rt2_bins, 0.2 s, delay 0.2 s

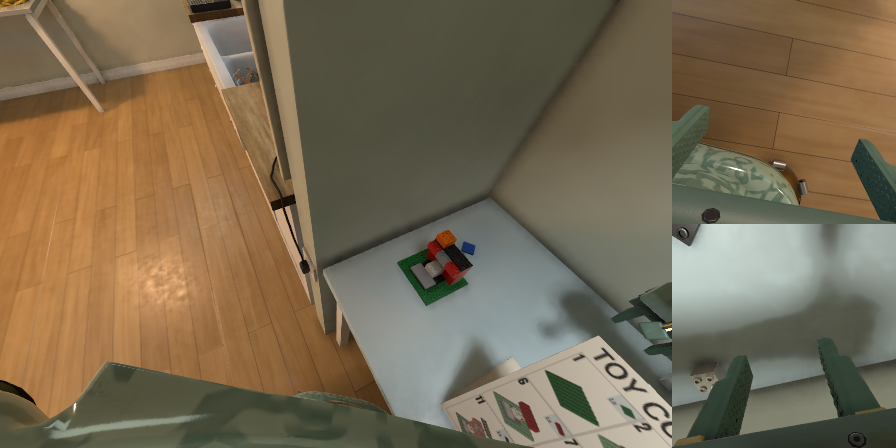R 356 -526 843, 10 -15 -98, 83 55 0, 52. L -59 315 513, -20 30 -93, 84 55 0, 110. Base. Camera 139 12 1362, 58 10 -81, 16 -99 0

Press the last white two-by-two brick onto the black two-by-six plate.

0 112 93 117 132 132 129 135 128 128 128 128 128 128 0 128 128 128
